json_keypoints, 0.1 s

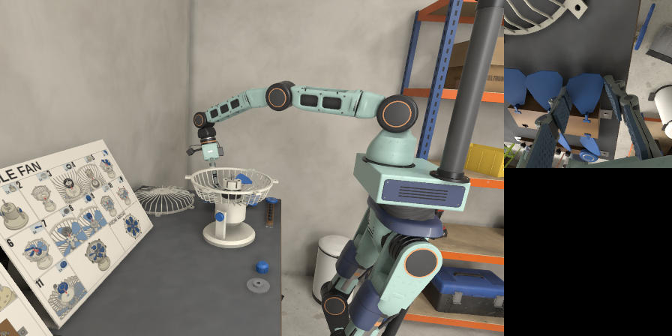R 593 -219 35, -26 19 -95, 22 -94 -25, 50. Base. Camera 369 941 449, 7 -96 -26, -99 -10 7
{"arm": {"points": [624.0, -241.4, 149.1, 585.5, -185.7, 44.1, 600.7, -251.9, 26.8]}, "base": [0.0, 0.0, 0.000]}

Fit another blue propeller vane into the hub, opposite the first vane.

{"arm": {"points": [623.8, -241.3, 149.3, 586.4, -190.5, 42.9, 599.4, -247.1, 28.2]}, "base": [-0.1, 0.1, 0.000]}
